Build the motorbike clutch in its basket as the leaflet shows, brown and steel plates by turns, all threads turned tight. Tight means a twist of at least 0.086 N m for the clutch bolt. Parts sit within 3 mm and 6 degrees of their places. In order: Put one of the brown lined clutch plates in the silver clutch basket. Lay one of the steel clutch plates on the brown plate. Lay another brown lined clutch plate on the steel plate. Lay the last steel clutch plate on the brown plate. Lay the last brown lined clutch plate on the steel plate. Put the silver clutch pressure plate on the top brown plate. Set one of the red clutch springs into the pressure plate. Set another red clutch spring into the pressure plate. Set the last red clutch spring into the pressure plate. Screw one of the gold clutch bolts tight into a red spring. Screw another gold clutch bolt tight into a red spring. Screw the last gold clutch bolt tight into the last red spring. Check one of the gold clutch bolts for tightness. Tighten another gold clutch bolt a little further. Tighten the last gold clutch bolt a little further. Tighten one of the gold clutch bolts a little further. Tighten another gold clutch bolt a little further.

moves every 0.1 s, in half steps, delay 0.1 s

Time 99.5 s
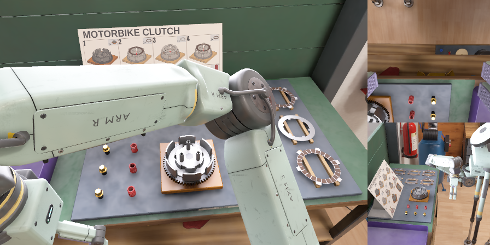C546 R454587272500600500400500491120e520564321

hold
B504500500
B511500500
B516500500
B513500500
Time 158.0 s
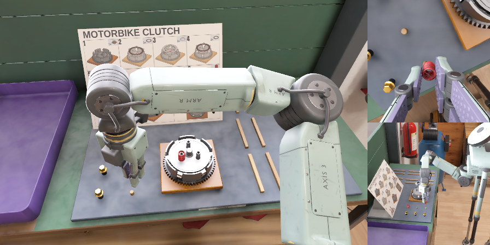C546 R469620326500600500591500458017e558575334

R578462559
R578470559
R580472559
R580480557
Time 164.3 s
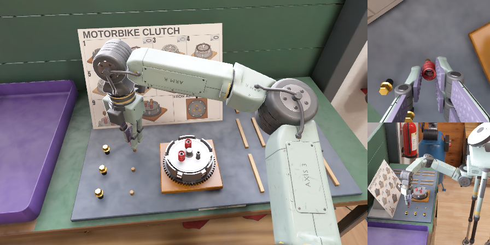C546 R463625358500600500591500458017e550580337

R582444470e574480478
R593460466
R597468465
R599474465
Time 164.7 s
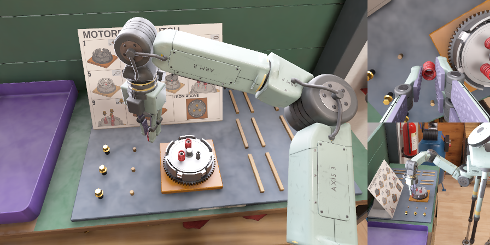C546 R479613352499600501591501458017e565575332

R599476465
R593484466
R584494468e572516468
R562512476e556522477
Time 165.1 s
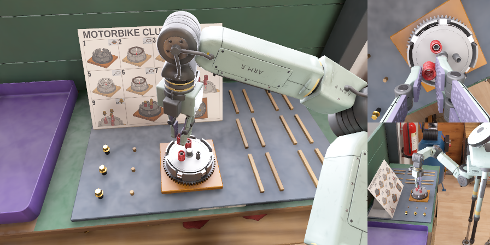C546 R498608345499600501591501458017e583574324

R535526487
R515524495
hold
hold
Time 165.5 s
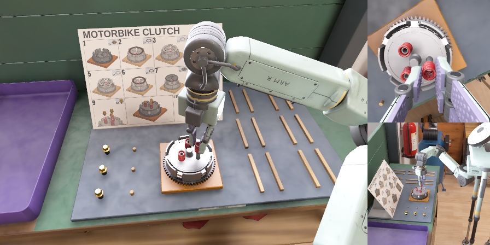C546 R507612342500600500591500458017e591578321

R500500500
hold
R500508500
R500514500
R500522500
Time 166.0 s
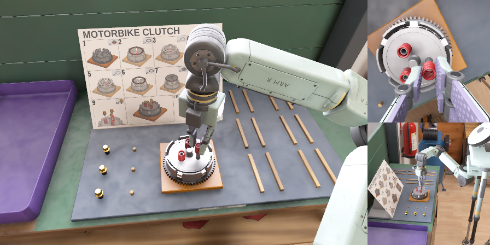C546 R508613342500600500591500458017e591578321

R500526500
R502526500
R502522502
R500514500
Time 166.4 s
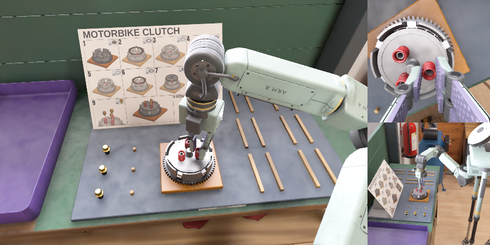C546 R508618342500600500591500458017e592580321

hold
hold
hold
R500500500500500500510
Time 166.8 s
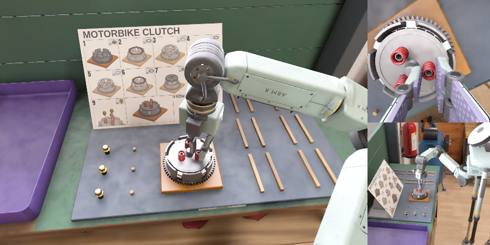C546 R508619342500600500591500458017e593581321

R500500500500500500507
hold
hold
R500498502500498500500
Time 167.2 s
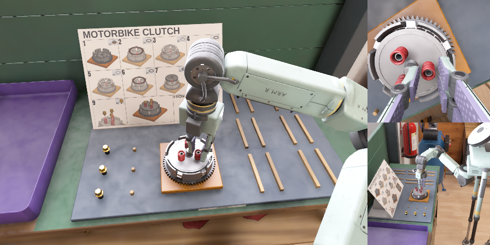C546 R508619342500600500591500458024e593581321

R498482502500486500500
R490466500500470500500
R472464498500442500500e469478512
R451474498500418500500e454484523
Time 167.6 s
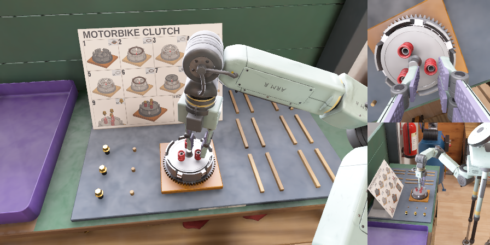C546 R506614342500600500596500472024e591580322

R433488496500404500500
R423500496500402500500e432496535
R413508496500400500500e424496533
R409512496500400500500
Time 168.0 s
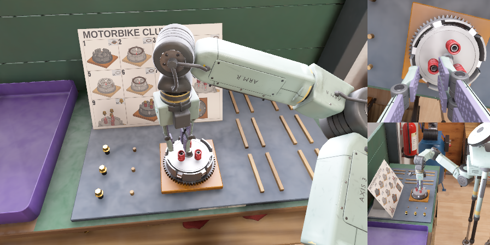C546 R492612341500600500593500538024e579579328

R407518495500400502500
R409520496502402502500e419502524
R409520496502402502500e419500518
R405518495502400500500
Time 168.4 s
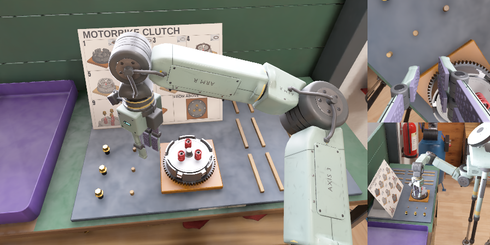C546 R473616340500600500546500589024e562581335

R407522497500402500500e411518516
R409522497500402502500e415504507
R413524496500408502500e424506503
R423528496502420502500
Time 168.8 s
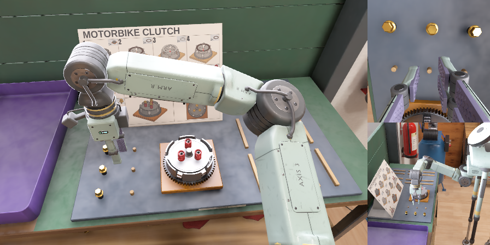C546 R454620339501600499478501598024e543582338

R441534498502438502500
R464536499502458502500
R484522499500480502500
R496508499
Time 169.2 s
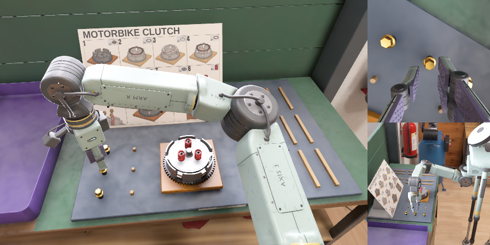C546 R444627339500600500443500582024e532586338

R500500500500500500500
hold
R500502500
R500514500500498500500
R500526500
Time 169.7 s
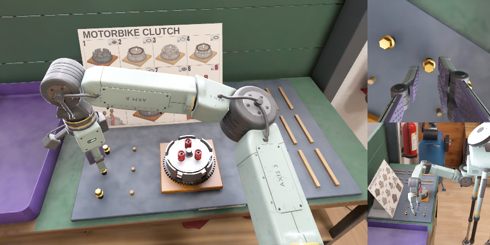C546 R443627339500600500442500581024e531587338

R500528500500498500500
R500522500
R500512500
hold
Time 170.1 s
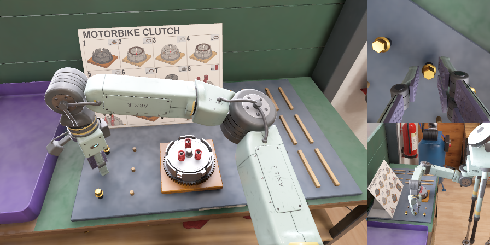C546 R444632339500600500441500581024e532589339

hold
R500500500500500500485
hold
hold
hold
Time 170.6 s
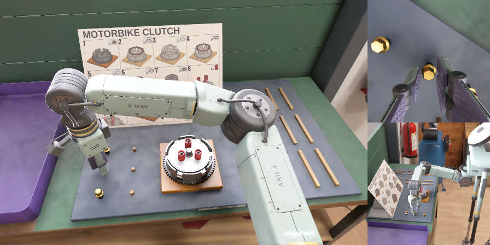C546 R443633339500600500441500581018e532589339

hold
hold
R502496500500498500500
R502478500500492500500
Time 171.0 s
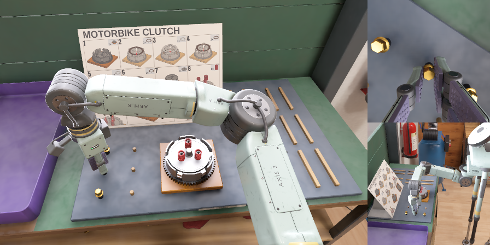C546 R444633339500600500441500581014e532589339

R504456501500482500500
R520438500500452500500e517458489
R543432501500420500500e535458491
R569440502500402500500e558480498
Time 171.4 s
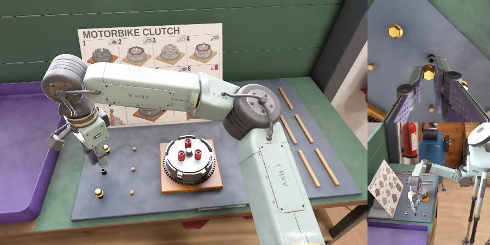C546 R446623339500600500423500564013e533585338

R589454504500398500500e580482496
R603468505500396500500e595486493
R609474504500400498500e601482484
R611480505498402498500e604486479
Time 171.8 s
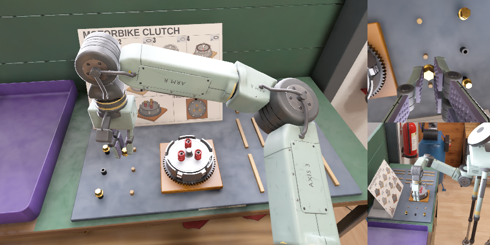C546 R465614339499600501400499498013e549580337

R613480505498402498500e604488472
R609484504498406498500e599488467
R602490503500412498500e590502470
R579500502500430498500e565518481
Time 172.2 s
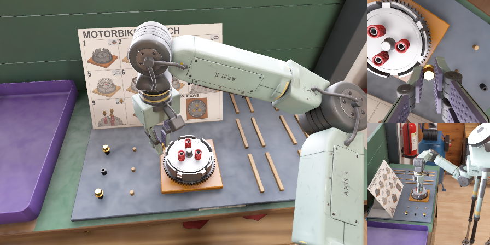C546 R487610340500600500423500436013e570578332

R557508502498450498500e548518485
R528510502498474498500e527504489
R510504500
hold
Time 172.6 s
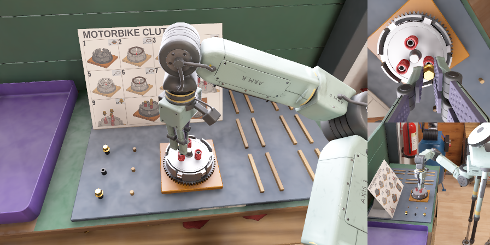C546 R497611340500600500446500416013e581581328

hold
R500510502
R500518500
R500522500
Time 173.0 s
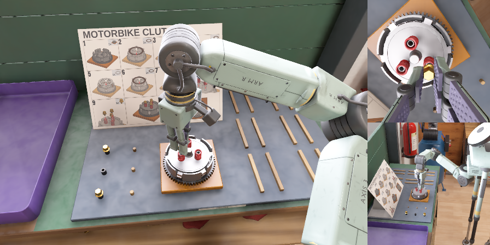C546 R497613341501600500446500416013e581581328

R500516500500504502500
R500508500500530502500
R500502500500560500500
R500502500500588500500
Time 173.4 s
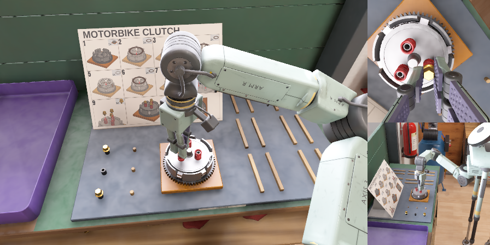C546 R497615341500600500435500424013e582582328

R500502500500606500500e508450471
R500502500500614500500
R502502500500616500500e504470482
R502502502500616500500e500496498
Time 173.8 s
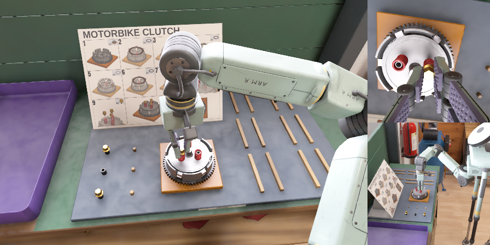C546 R497615340500600500401500487013e584573323

R502502502498616500500e498500502
R502502500500614500500e498504502
R502502500500618498500e500498498
R502502500500614498500e500498500
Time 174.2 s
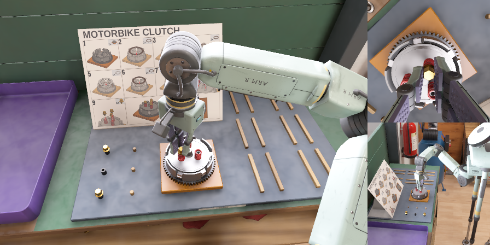C546 R497615340500600500423500563013e584572322

R502502500500616500500e500500500
R502502500500614500500e500504502
R502502500500616500500e500504502
R502502500498614500500e499504504
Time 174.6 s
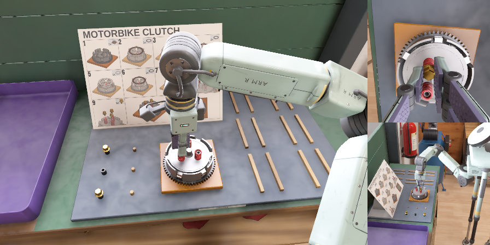C546 R497615341500600500493500600013e584572322

R502502500498614500500e500498498
R502502500500616500500e498502502
R502502500500614498500e500498498
R502502500500618498500e500498500
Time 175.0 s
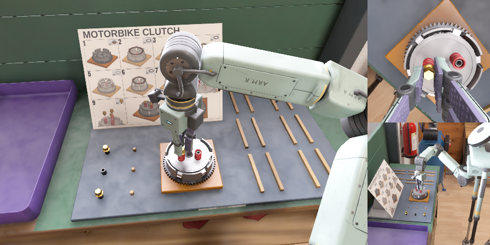C546 R497615341499600500568500574013e584572322

R502502500498616500500e499506504
R502502500500616500500e500504502
R502502500500616500500e500504502
R502502500500616498500e498500502
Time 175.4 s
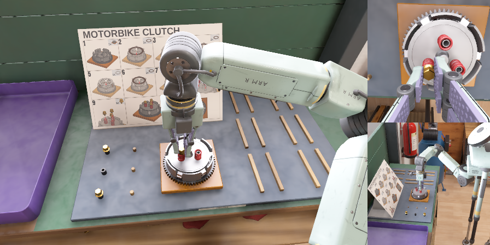C546 R497615341499600500600501501013e584572322

R502502500498614500500e498494498
R502502500498616500500e500500500
R500502500500616500500e499488494
R500502500500616498500e500486492
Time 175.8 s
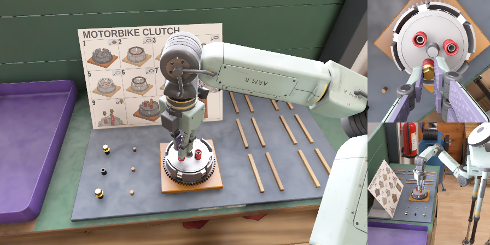C546 R497615341499600500570500428013e584571322

R500502500500610500500e500484490
R502502500500570500500
R502502500500530500500
hold
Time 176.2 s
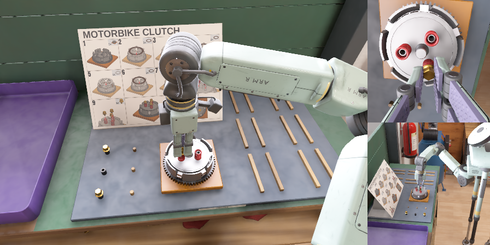C546 R497615341500600500515500401013e584568320

hold
R500502500500468500510
R500502500500436500508e498534522
R500502500500408500500
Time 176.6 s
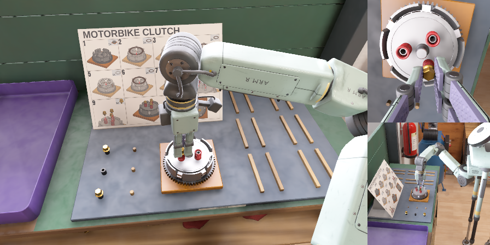C546 R497616341500600500527500404017e584569320

R500500500500394498500
R500500500500390498500e488550530
R500498500500388500500e492530517
R500500500500388500500e497512505
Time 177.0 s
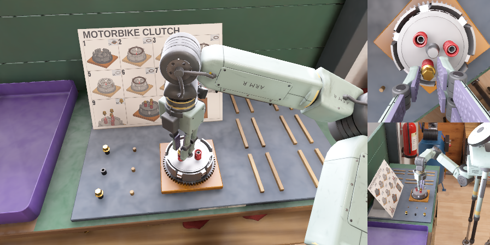C546 R497616341500600500585500447022e583579326

R500498500500388500500e500496498
R500500500500388500500e497504504
R500500500500386500500e500502502
R500500500500386500500e500498498
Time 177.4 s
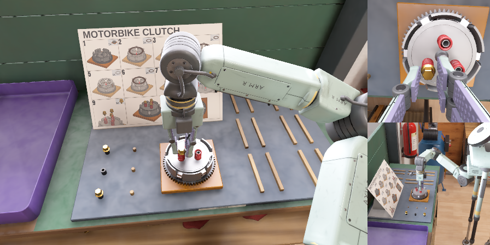C546 R497615341500600500597500524022e583580327

R500500500500388500500e500500500
R500500500500388500500e500496498
R500500500500384500500e500498500
R500500500500386500500e500496498
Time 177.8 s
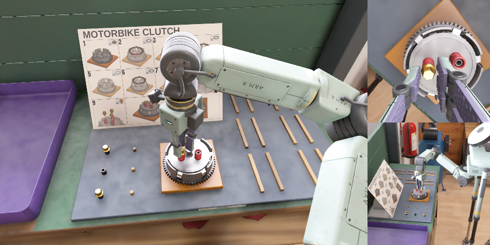C546 R497615341500600500551500586022e583580327

R500500500500386500500e497506504
R500500500500386500500e500504502
R500500500500384500500e500498498
R500500500500386500500e500500500
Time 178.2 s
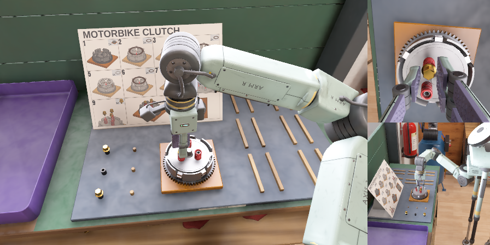C546 R497615341500600500474500596022e582581327

R500500500500388500500e502498498
R500498500500386500500e500500500
R500500500500388500500e500496498
R500500500500386500500e500504502
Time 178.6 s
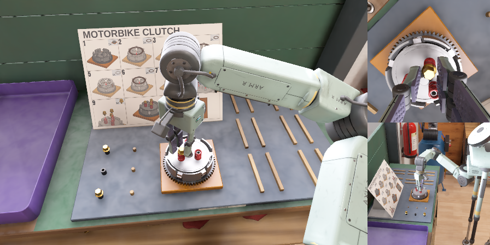C546 R497615341500600500413500549022e583580327

R500500500500384500500e500502502
R500500500500386500500e500500500
R500500500500386500500e500500500
R500500500500388500500e501494496
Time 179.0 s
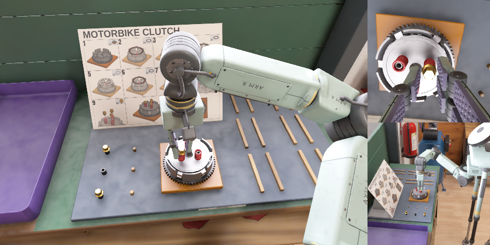C546 R497615341500600500404500471022e583580327

R500498500500394500500e500504502
R500498500500432500500
R500500500500470500500
hold
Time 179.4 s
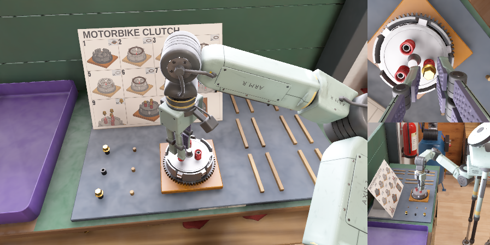C546 R497615341500600500438500422022e582581327

hold
R500500500500532500488
R500500500500564500500
R500500500500590500500e509456475
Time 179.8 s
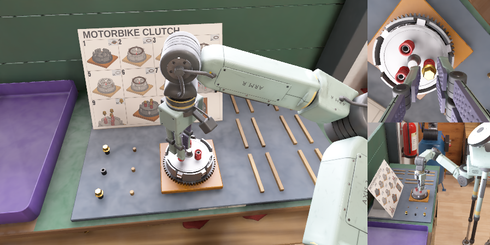C546 R497615341500600500428500430019e582581327

R500500500500604500500
R502500500500612500500e504464478
R502500500500614500500e503478486
R502500500500612500496e500498498
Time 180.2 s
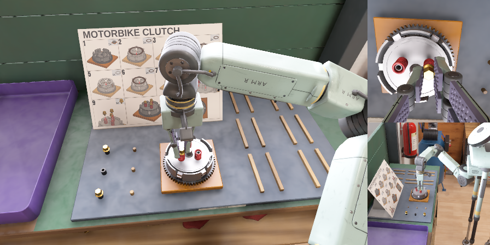C546 R497615340500600500400500496014e584572323

R502500500500614500504e500498498
R502500500500612500500e500500500
R502500500500612500500e500500500
R502500500500614500500e500502502
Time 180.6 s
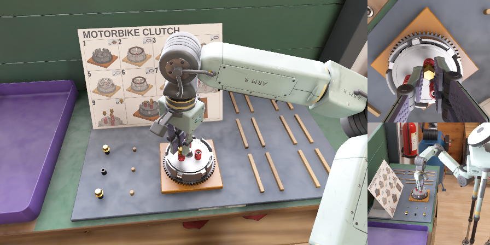C546 R497615341500600500427500568013e584571322

R502500500500616500500e497504504
R502500500500614500500e499506504
R502500500500614500500e500498498
R502500500500614500500e500500500
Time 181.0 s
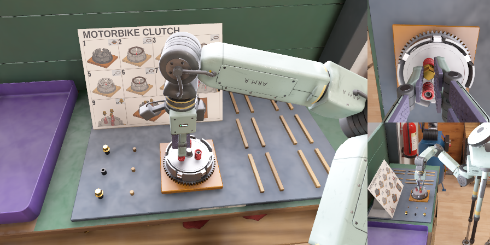C546 R497615341500600500499500600013e584572322

R502500500498614500500e498496498
R502500500498614500500e500500500
R502500500500612500500e500502502
R502500500500612498500e500496498
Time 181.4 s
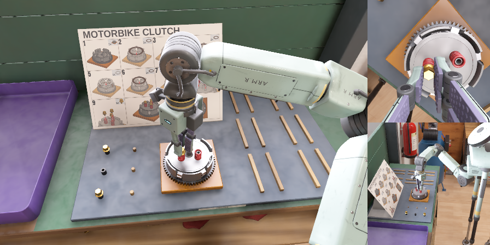C546 R497615341499600500571500570013e584571322

R502500500500614498500e500500500
R502500500500614500500e499508504
R502500500500616500500e500502502
R502500500500614500500e500502502
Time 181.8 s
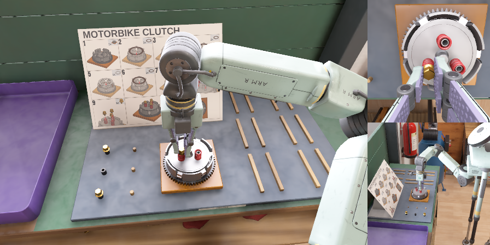C546 R497615341500600500600500498013e584572322

R502500500500614500500e498498500
R502500500498612500500e498500500
R500500500500614500500e500482490
R500500500500614500500e499488494
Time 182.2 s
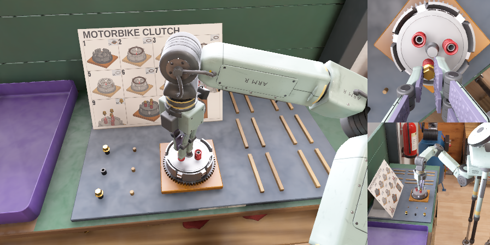C546 R497615341500600500568500426013e584572322

R500500500500606500500e500484492
R502500500500570500500
R502500500500528500500
hold
